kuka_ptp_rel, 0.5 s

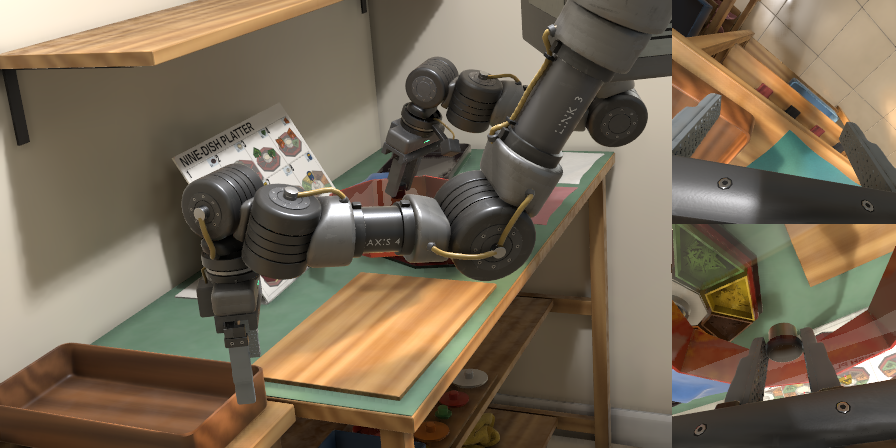R joints -24 16 6 131 32 -90 14, 313 -441 166, 32 -27 -91, 66 75 1, 31. L joints 26 -10 16 84 -44 -112 31, 545 217 156, 0 0 -100, 0 100 0, 110. Torso joints 940. Base. Camera 412 1339 695, 1 -95 -31, -99 2 -10

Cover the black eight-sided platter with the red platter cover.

R: PTP_REL {A1 8.83, A2 -15.21, A3 24.97, A4 -2.59, A5 21.93, A6 -2.96, A7 -51.27}
R: GRIP(0.0)
L: PTP_REL {A1 -0.10, A2 -0.10, A3 0.00, A4 0.25, A5 -0.02, A6 -0.12, A7 -0.01}
